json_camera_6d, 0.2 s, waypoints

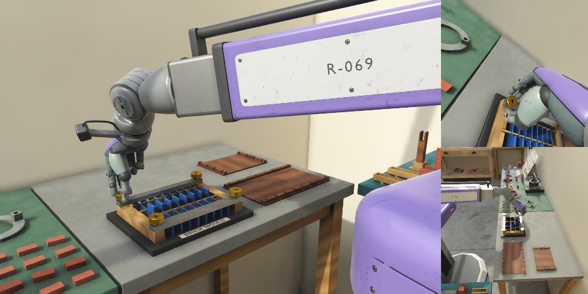R -192 88 736, 2 96 26, -48 -22 85, 29, tips 14 25 122, 24 70 123, 6 69 123, -8 29 71, -17 30 62. Base. Camera 337, -1 -96 -27
{"arm": {"position": [-0.192, 0.088, 0.736], "rotation": [-0.878, 0.146, -0.456, -0.478, -0.221, 0.850], "gripper": 0.029, "thumb": [0.014, 0.025, 0.122], "index": [0.024, 0.070, 0.123], "middle": [0.006, 0.069, 0.123], "ring": [-0.008, 0.029, 0.071], "little": [-0.017, 0.030, 0.062]}, "base": [0.000, 0.000, 0.000]}

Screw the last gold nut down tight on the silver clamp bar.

{"arm": {"position": [-0.192, 0.088, 0.737], "rotation": [-0.578, 0.226, -0.784, -0.816, -0.142, 0.560], "gripper": 0.029, "thumb": [0.014, 0.025, 0.121], "index": [0.024, 0.069, 0.123], "middle": [0.006, 0.069, 0.123], "ring": [-0.008, 0.030, 0.075], "little": [-0.018, 0.031, 0.064]}, "base": [0.000, 0.000, 0.000]}
